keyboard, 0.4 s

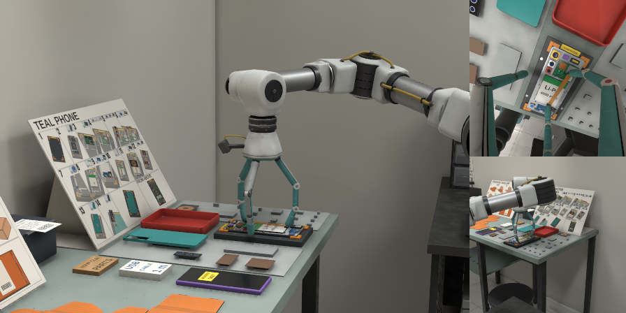R 59 445 1524, 0 100 0, 42 0 91, 102, tips 0 -55 199, 50 29 199, -50 30 199. Base. Camera 476, 0 19 98, 100 0 0

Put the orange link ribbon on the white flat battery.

> d1 r9 s2 q1 x15 index -2 -2 0 middle 1 -1 0
